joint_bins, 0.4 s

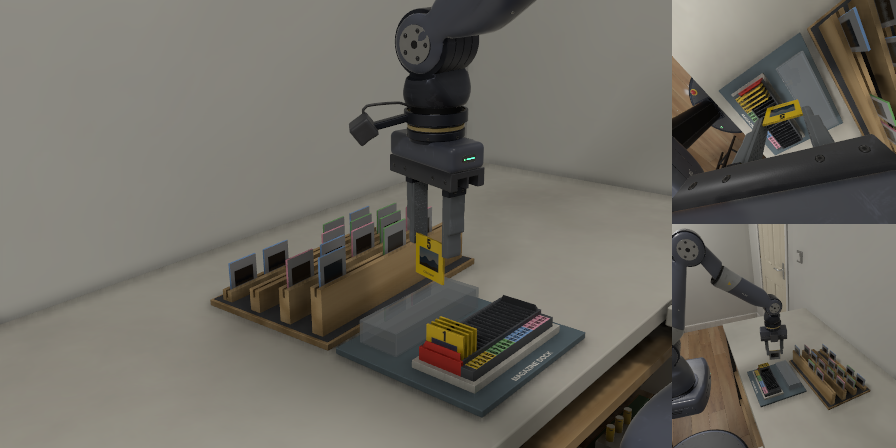R joints -7 32 96 0 53 -76, 473 49 149, 0 0 -100, 99 -12 0, 49. Torso joints 540. Base. Camera -107 641 458, 75 -58 -33, -62 -78 -3

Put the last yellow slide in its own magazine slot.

127 121 158 130 106 84 108 128 128 128 128
